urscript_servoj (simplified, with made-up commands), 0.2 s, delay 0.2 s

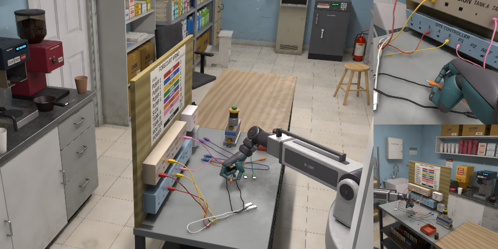R joints 42 86 64 39 -81 -48, 534 -262 42, -12 37 -92, 99 15 -7, 0, tips 18 37 105, 20 56 103, 7 33 70, -8 29 64, -17 31 56. Torso joints 628. Base. Camera 293 1396 1028, 24 -89 -40, -96 -27 2
servoj([0.7411, 1.4972, 0.064, 0.6816, -1.4068, -0.8313])
rq_move(255)
set_thumb([0.018, 0.037, 0.105])
set_index([0.020, 0.056, 0.103])
set_middle([0.007, 0.033, 0.070])
set_ring([-0.008, 0.029, 0.064])
set_little([-0.017, 0.031, 0.056])
set_torso([0.628])
set_base([0.000, 0.000, 0.0000])

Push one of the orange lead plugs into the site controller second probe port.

servoj([0.7447, 1.4990, 0.052, 0.6778, -1.3553, -0.7427])
set_thumb([0.020, 0.057, 0.090])
set_index([0.023, 0.040, 0.091])
set_middle([0.007, 0.032, 0.071])
set_little([-0.016, 0.031, 0.057])
set_base([0.000, 0.000, -0.0001])
